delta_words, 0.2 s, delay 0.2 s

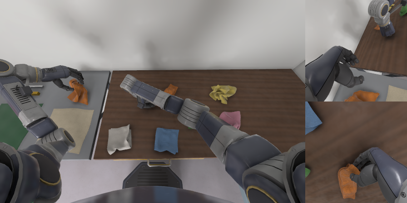R 21 635 400, 83 48 29, -45 88 -16, 19, tips 15 31 124, 21 65 126, 4 65 125, -13 63 122, -28 65 110. L -370 468 391, 19 97 15, -75 25 -61, 40, tips 15 -19 125, 21 -74 126, 4 -75 125, -12 -75 122, -28 -77 109. Base. Head 0 57. Camera 1470, 0 84 54, 100 0 0

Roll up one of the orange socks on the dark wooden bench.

R up 2 near 1 tipleft 1 open 3t500497500i500501499m500501500r500503500l500502500 L right 0 close 1t500500500i500500500m500500500r500499500l500499500
